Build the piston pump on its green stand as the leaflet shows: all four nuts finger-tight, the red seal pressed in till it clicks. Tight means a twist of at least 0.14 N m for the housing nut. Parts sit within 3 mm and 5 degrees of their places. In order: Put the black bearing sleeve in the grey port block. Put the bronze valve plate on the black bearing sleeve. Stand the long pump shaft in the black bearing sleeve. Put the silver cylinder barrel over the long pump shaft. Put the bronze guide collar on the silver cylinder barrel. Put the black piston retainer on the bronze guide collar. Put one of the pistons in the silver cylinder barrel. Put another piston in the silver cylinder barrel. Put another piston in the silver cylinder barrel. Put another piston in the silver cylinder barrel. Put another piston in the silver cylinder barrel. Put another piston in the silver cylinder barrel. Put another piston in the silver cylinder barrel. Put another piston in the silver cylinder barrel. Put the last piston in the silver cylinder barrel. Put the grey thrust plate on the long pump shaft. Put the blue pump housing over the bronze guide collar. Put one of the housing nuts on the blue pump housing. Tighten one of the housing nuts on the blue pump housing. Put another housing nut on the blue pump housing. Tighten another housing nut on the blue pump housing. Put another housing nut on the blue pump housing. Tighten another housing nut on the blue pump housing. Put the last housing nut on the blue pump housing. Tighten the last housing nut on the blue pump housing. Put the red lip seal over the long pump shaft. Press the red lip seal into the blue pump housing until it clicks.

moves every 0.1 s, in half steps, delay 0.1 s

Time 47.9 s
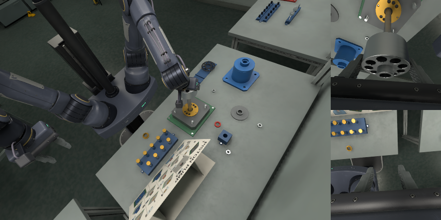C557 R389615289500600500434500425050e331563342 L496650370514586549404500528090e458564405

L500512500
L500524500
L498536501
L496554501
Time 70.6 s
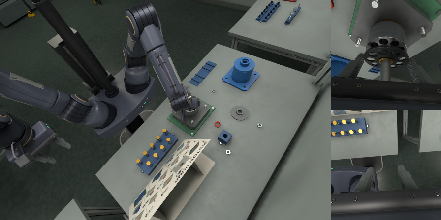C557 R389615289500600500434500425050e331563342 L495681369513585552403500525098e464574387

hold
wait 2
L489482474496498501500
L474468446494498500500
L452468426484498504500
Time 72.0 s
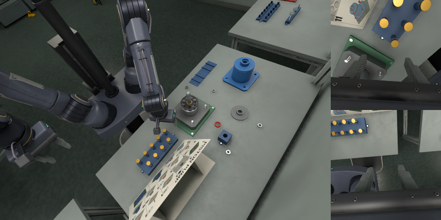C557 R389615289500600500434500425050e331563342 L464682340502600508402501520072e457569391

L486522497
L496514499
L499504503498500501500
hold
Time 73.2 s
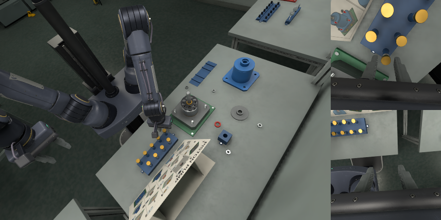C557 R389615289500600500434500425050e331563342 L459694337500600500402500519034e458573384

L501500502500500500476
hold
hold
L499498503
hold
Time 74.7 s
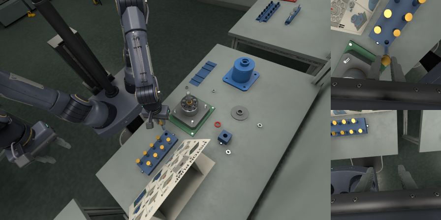C557 R389615289500600500434500425050e331563342 L461669338500600499402500519019e456564402

L576466564
L585486571
L583494572
L572498563
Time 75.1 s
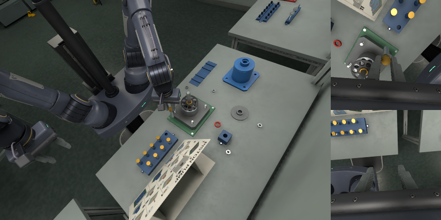C557 R389615289500600500434500425050e331563342 L478660352500600500402500519019e459562419

L556498550
L540500534
L525498523
L513498512
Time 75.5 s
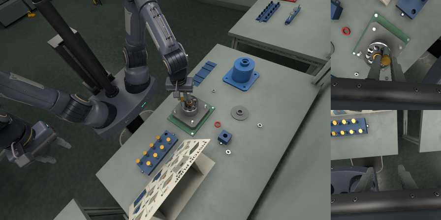C557 R389615289500600500434500425050e331563342 L488660361500600500402500519019e460562423

hold
hold
hold
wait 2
L496498501
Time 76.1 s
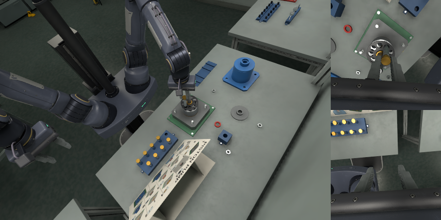C557 R389615289500600500434500425050e331563342 L490660363500600500402500519019e460562424

hold
L498498501
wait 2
L499508503
L499520503
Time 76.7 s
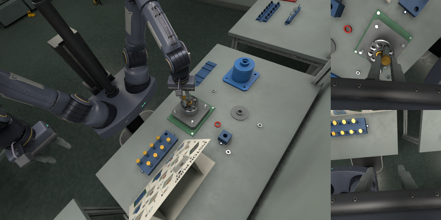C557 R389615289500600500434500425050e331563342 L490660362500600500402500519019e460562423

L499526503
L498532501e503502480
L498546501
L497556503
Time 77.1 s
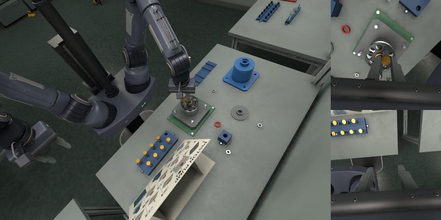C557 R389615289500600500434500425050e331563342 L490667362500600500402500519019e462563419

L499554503
L499544503
L497532503
L497518503
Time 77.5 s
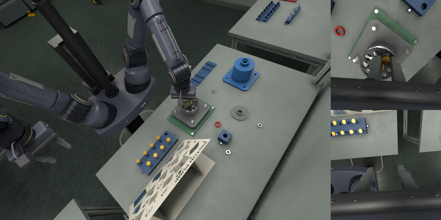C557 R389615289500600500434500425050e331563342 L490677362500600500402500519019e465565414

L499508503
hold
hold
L499500503500500500514
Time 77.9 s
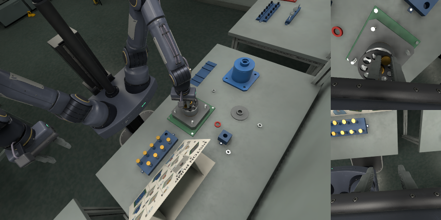C557 R389615289500600500434500425050e331563342 L490680363501600499402501519019e466565412

L499500503500500500511
hold
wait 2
L498498501
hold
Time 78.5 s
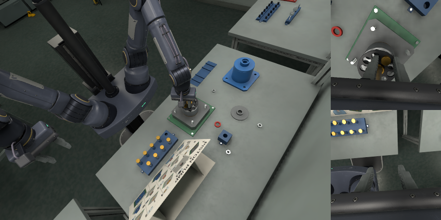C557 R389615289500600500434500425050e331563342 L490680363500600500402500519030e466565412

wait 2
L497470497
L490444489500498500503
L474446465500496500500
L458472443500492500500
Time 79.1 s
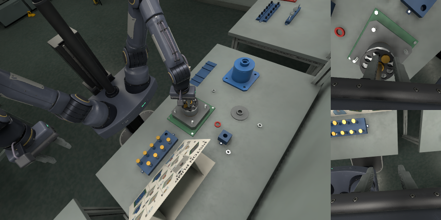C557 R389615289500600500434500425050e331563342 L489674361500600500402500519030e464564415

L451506429500490500500
L450528427500490500500
L447540425500490500500
L448542427500490500500
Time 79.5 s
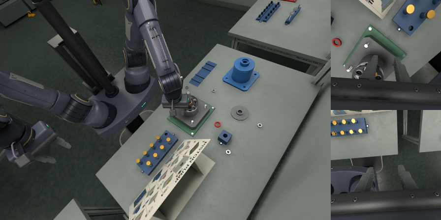C557 R389615289500600500434500425050e331563342 L478675345500600500401500511033e461567400

L451540430498492501500
L453536434498492501500
L462528448498494501500
L470524460498494501500
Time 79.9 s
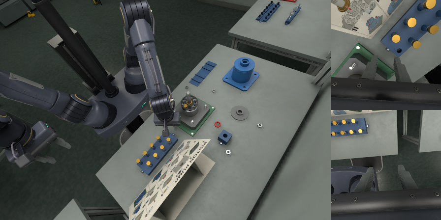C557 R389615289500600500434500425050e331563342 L469683331500600500400500505033e459571388

L482516473
L488510483500498500500
L494504494
hold
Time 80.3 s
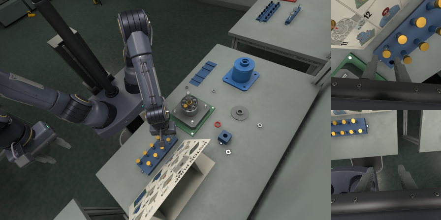C557 R389615289500600500434500425050e331563342 L465687324500600500400500502033e457575381

hold
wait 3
L501498504
hold
L501498504
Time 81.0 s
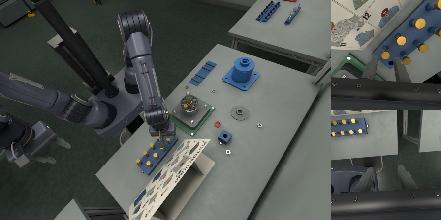C557 R389615289500600500434500425050e331563342 L464687324500600500400500502033e457575381

hold
hold
L501518502
L501536502
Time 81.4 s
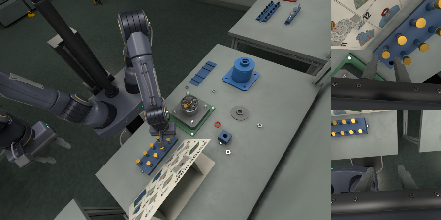C557 R389615289500600500434500425050e331563342 L465688324500600500400500502033e457575380

L499536503
L499524503
L499512503
hold
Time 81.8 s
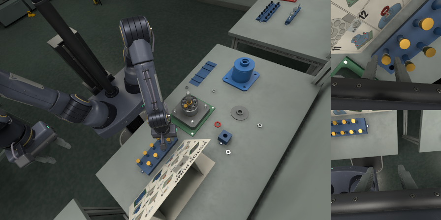C557 R389615289500600500434500425050e331563342 L465694324500600500400500502033e458578377

hold
L501498502500500500476
hold
hold
hold
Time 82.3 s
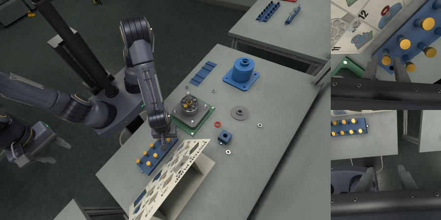C557 R389615289500600500434500425050e331563342 L465694324500600500400500502020e458578377

hold
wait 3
L499464503
L499428503
L501400504e482458551
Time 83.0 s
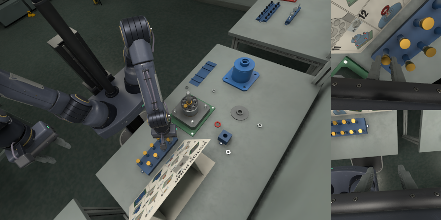C557 R389615289500600500434500425050e331563342 L465689324500600500400500502019e457575381

L508394510
L522400526500496500500
L542414546500494500500
L560434566500492500500
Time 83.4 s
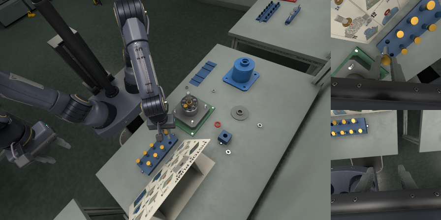C557 R389615289500600500434500425050e331563342 L467670326500600500400500501019e455568391

L570454575500490500500
L574468580500488500500
L574478580500490500500
L572484580502490499500
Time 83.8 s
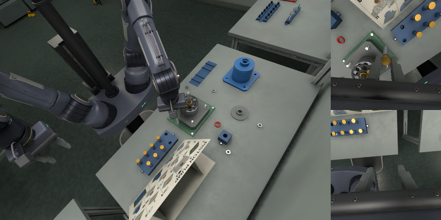C557 R389615289500600500434500425050e331563342 L481659341500600499400500494019e458563407

L570490577502490499500
L561498567500492500500
L547504553500494500500
L530510536
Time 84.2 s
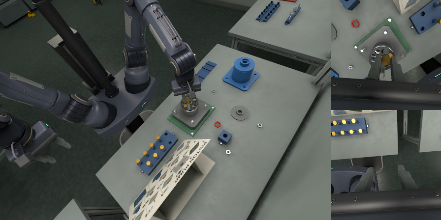C557 R389615289500600500434500425050e331563342 L497658359500600500401499487019e461562418

L516512522499496498500
L505508509
L501502504500500500500
hold
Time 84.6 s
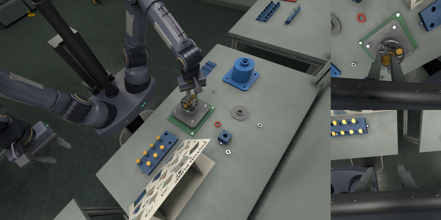C557 R389615289500600500434500425050e331563342 L500660363500600500401500484019e462563419

L498498501
hold
hold
L498498501
L496498499
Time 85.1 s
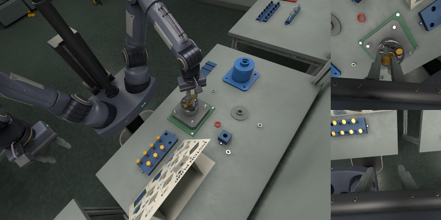C557 R389615289500600500434500425050e331563342 L500660363500600500401500485019e462563419

hold
hold
hold
L501508504
L501520504
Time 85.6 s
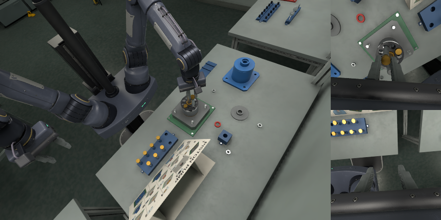C557 R389615289500600500434500425050e331563342 L500660362500600500401500485019e462563419

L499528504
L499530503
L498544501
L496556501
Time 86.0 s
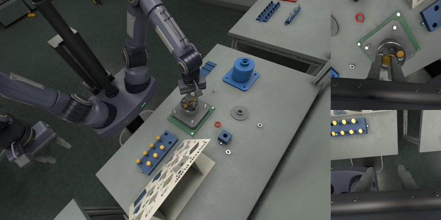C557 R389615289500600500434500425050e331563342 L500666363500600500401500485019e463564417

L498554501
L498542501
L498530501
L499520503
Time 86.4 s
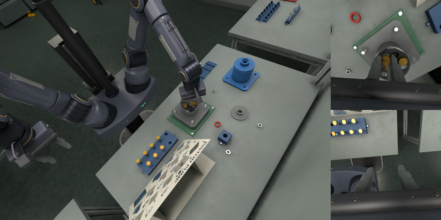C557 R389615289500600500434500425050e331563342 L500678362500600500401500485019e467567410

L499508503
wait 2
L498498501500500500515
L498500501500500500511
hold
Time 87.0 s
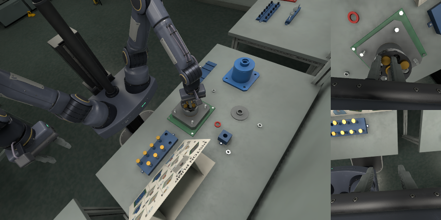C557 R389615289500600500434500425050e331563342 L500680362500600500401500485019e468567410

hold
hold
L499498503
hold
hold
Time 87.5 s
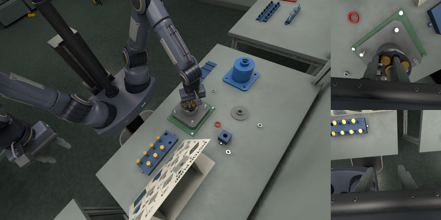C557 R389615289500600500434500425050e331563342 L500680362500600500401500485030e468567410

hold
L495468498
L485442493500502500503
L461444476500508500500
L438466457500514500500
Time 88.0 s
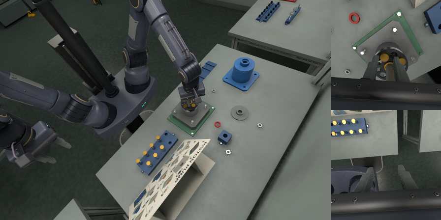C557 R389615289500600500434500425050e331563342 L499674362500600500401500485030e465565413

L423498447500516500500
L419522446500516500500
L419534446500516500500e480506444
L419536446500516500500
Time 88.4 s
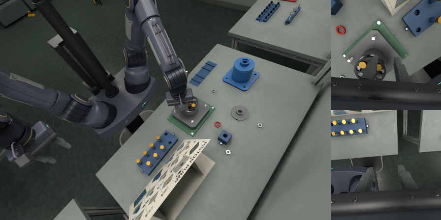C557 R389615289500600500434500425050e331563342 L484672351500600500400500496033e461564408

L421534448500516500500
L419534446498516501500
L424532449498514501500
L427530452498514501500
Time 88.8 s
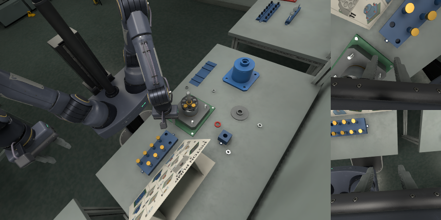C557 R389615289500600500434500425050e331563342 L465681337500600500400500509033e455568391

L441524460498512501500
L451520471500510500500
L465514481500508500500
L478508487
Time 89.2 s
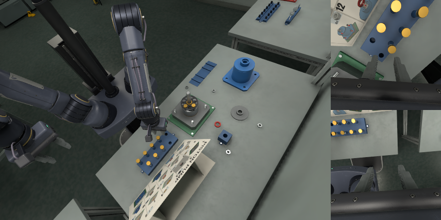C557 R389615289500600500434500425050e331563342 L454686330500600500401500517033e452571384

L492502495498502501500
hold
hold
hold
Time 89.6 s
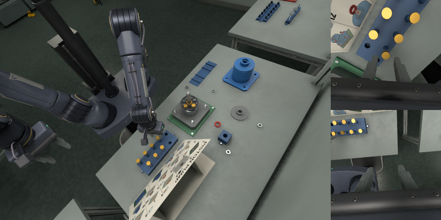C557 R389615289500600500434500425050e331563342 L451687327500600500402500519033e451572382

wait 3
L501500504
hold
hold
L501498502
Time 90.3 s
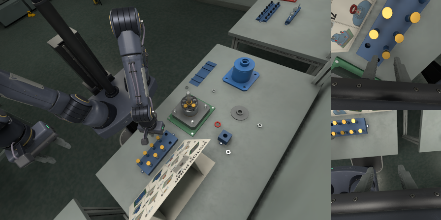C557 R389615289500600500434500425050e331563342 L451687327500600500402500519033e451572382

hold
L501510502
L499528503
L499536504
L499530504
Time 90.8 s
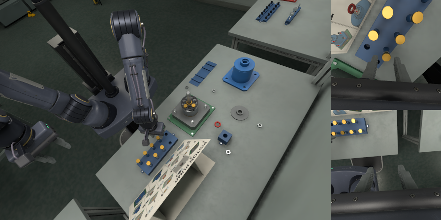C557 R389615289500600500434500425050e331563342 L451692327500600500402500519033e452574379

L499518504
hold
hold
L499498503500500500476
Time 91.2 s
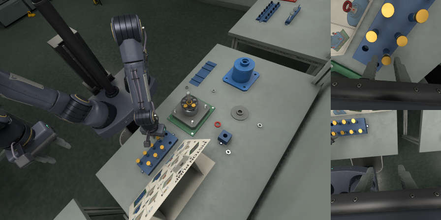C557 R389615289500600500434500425050e331563342 L451694328500600500402500519033e452575378

hold
L500498500
hold
hold
hold
